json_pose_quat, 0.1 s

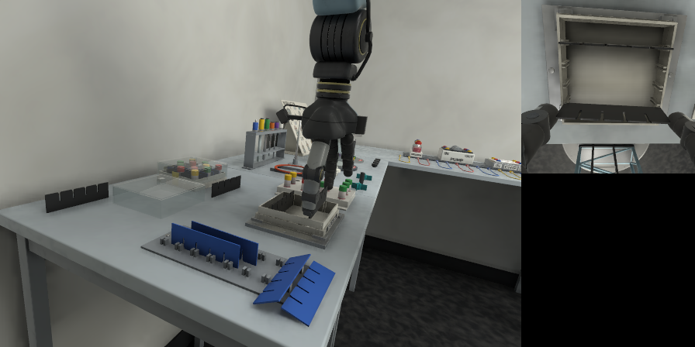R 476 60 80, 0 -7 -100, 1 -100 7, 120, tips 0 -67 180, 30 127 155, 0 76 179, -30 126 155. Camera 352 608 235, 41 -88 -23, -89 -44 9
{"arm": {"position": [0.476, 0.060, 0.080], "rotation": [0.033, 0.999, 0.003, 0.002], "gripper": 0.120, "thumb": [0.000, -0.067, 0.180], "index": [0.030, 0.127, 0.155], "middle": [0.000, 0.076, 0.179], "ring": [-0.030, 0.126, 0.155]}}

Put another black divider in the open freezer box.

{"arm": {"position": [0.477, 0.058, 0.075], "rotation": [0.006, 1.000, 0.003, 0.004], "gripper": 0.105, "thumb": [0.000, -0.055, 0.181], "middle": [0.000, 0.061, 0.182], "ring": [-0.030, 0.127, 0.155]}}
